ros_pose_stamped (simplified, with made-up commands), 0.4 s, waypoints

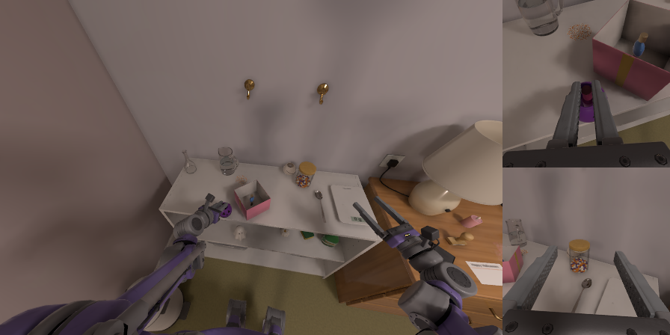R 410 -322 246, 89 46 -7, 46 -89 -5, 80. L 410 210 83, 77 -15 -61, -20 -98 0, 14. Camera 38 14 743, 68 12 -72, 18 -98 0
right_pose: {position: {x: 0.4097, y: -0.3223, z: 0.2458}, orientation: {x: -0.714, y: -0.157, z: -0.658, w: 0.177}}
right_gripper: {position: 0.0800}
left_pose: {position: {x: 0.4095, y: 0.2101, z: 0.0829}, orientation: {x: 0.894, y: -0.090, z: 0.437, w: 0.042}}
left_gripper: {position: 0.0143}

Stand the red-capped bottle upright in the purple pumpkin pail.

right_pose: {position: {x: 0.4095, y: -0.3225, z: 0.2458}, orientation: {x: -0.714, y: -0.157, z: -0.659, w: 0.177}}
left_pose: {position: {x: 0.4097, y: 0.2099, z: 0.0789}, orientation: {x: 0.894, y: -0.092, z: 0.436, w: 0.044}}
left_gripper: {position: 0.0095}
